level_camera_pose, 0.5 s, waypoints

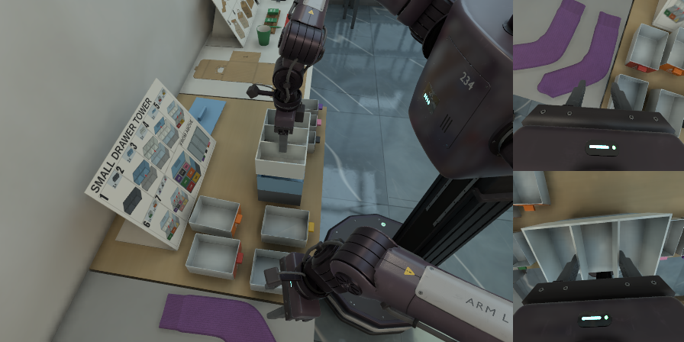R 57 619 587, 0 100 0, 18 0 98, 68. L 10 662 170, -50 87 -3, -5 0 100, 47. Base. Camera 812, -3 79 61, 100 4 0
R514655397500600500518500598068 L502666292450587497495500600047 B500500500

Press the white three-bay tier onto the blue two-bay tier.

R515657397500600500518500598058
